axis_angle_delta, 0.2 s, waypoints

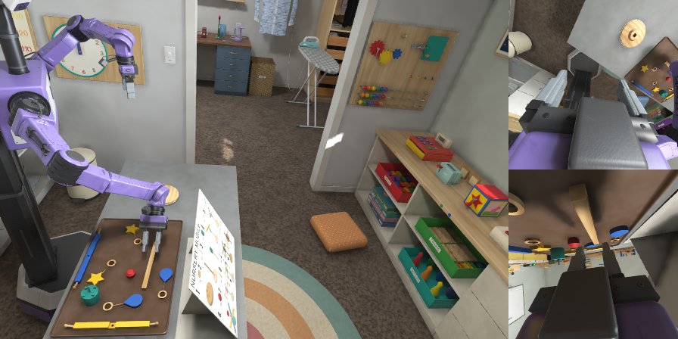R 356 -615 65, -32 -69 -65, 91 -42 0, 34. L 416 -53 453, 0 0 -100, 0 -100 0, 94. Base. Camera 230 -1433 992, 45 70 -56, 88 -47 12

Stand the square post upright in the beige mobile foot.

right position: -0.1 -0.3 0.0; rotation: -0.98 0.08 0.17 0.1
left position: 0.0 0.0 0.0
base: 0.0 0.0 0.0
